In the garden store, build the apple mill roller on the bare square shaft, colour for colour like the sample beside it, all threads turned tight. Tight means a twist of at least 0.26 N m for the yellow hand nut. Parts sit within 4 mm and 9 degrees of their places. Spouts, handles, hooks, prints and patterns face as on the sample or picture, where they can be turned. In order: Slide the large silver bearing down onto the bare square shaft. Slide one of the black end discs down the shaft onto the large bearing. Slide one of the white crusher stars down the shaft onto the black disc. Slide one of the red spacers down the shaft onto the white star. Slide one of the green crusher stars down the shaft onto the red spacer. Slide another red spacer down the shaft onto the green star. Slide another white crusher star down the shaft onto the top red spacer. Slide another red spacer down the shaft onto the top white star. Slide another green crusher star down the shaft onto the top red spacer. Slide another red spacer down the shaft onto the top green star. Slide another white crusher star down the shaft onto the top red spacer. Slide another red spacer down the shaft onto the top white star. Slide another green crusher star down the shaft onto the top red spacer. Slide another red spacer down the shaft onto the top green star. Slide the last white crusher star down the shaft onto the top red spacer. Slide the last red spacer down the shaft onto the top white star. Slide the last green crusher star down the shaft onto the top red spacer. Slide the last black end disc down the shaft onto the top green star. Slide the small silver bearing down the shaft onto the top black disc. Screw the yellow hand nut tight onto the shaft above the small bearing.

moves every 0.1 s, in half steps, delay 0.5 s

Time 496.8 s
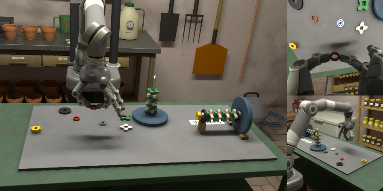C524 R469642529500600499600500493023t500474658i530604672m500521660r470607670e449563626

R574452559500494500500
R576458560502494499500
R578462562502494499500
R578474562500494500500
R580484563500494500500i500501499m500497499r500501500
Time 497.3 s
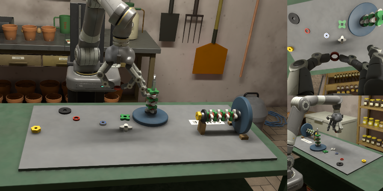C524 R489627545500600500600500499023t500474658i530604672m500521660r470604671e453557638

R569502555
R554516543502498501500
R534518527
R519516514
R507508506
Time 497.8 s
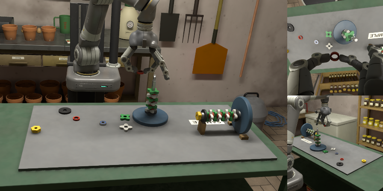C524 R510616562500600500600500505023t500474658i530604672m500521660r470604671e457554646

R501502502
hold
hold
R499506502
R499510502
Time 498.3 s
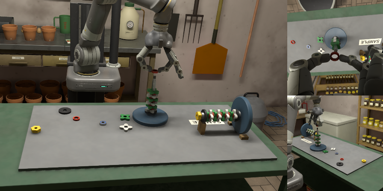C524 R524619573499600500600501507023t500474658i530605671m500521660r470606671e460554648

R499514502
R500518500
R500522500
R500526500
R500528500
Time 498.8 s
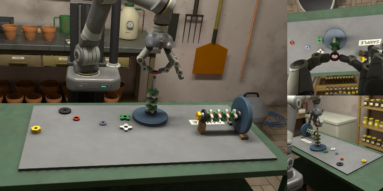C524 R524620573499600500600501507023t500474658i530605671m500521660r470605671e460554648

R500530500
R500530500
R500534500
R500536500
R498538499
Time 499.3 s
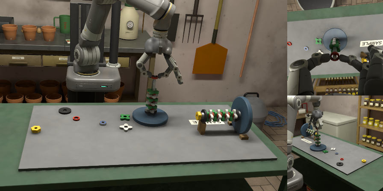C524 R524626573499600500600501507023t500474658i530605671m500521660r470605671e460554648

R498526499
R499516502t500502500
Rt500501500m500499500
R500502500t500499500m500501500
Rt500498500m500502500
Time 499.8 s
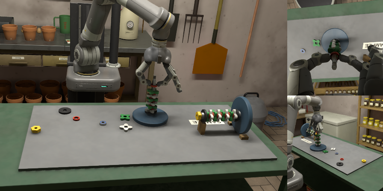C524 R524637573499600500600501507023t500474658i530605671m500521660r470605671e461554647

Rt500496500m500503500
Rm500503500
Rt500498500i500507496m500503500r500507496
Rt500498500i500512492m500504500r500513491
R499492504t500496500i500513491m500505500r500514490
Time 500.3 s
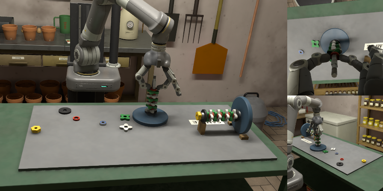C524 R524639573500600500600500507025t500474658i530605671m500522660r470605671e461554647

R498482514i500512491r500511491
R497480539m500503500r500507494
R495478561i500505496r500504496
R495458561r500503498
R496432549500504500500
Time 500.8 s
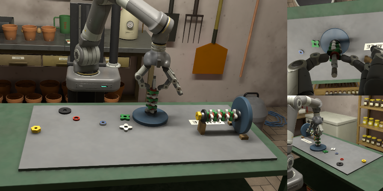C524 R524639574500600500600500507033t500470658i530613666m500527660r470614665e461554647

R497412524500512500500i500501499
R492402500502518501500
R480412467502522501500
R466430438502524501500
R453456420502526501500
